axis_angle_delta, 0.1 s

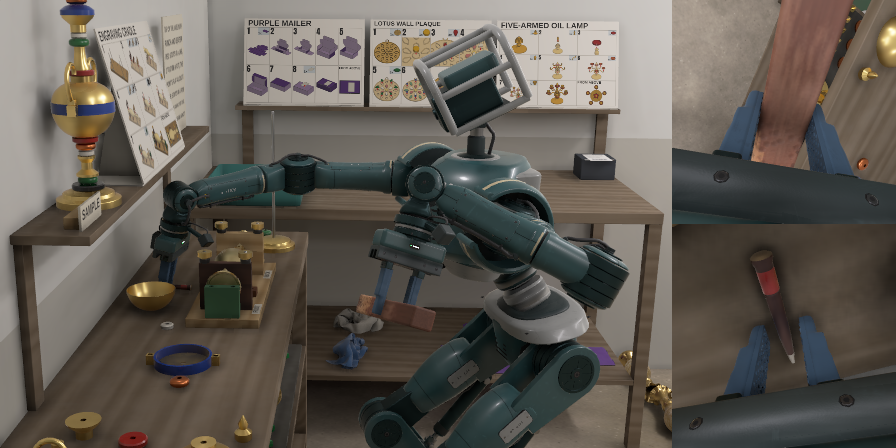R 671 -247 764, 19 -8 -98, 40 91 0, 27. L 352 456 923, 34 27 -90, 94 -4 34, 36. Base. Camera 765 1744 1420, -23 -94 -25, -97 24 1

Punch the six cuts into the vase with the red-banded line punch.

right position: 0.0 0.0 -0.3; rotation: -0.83 -0.20 -0.51 0.1; gripper: 2.7
left position: 0.0 0.0 0.1; gripper: 0.0
base: 0.0 0.0 0.0
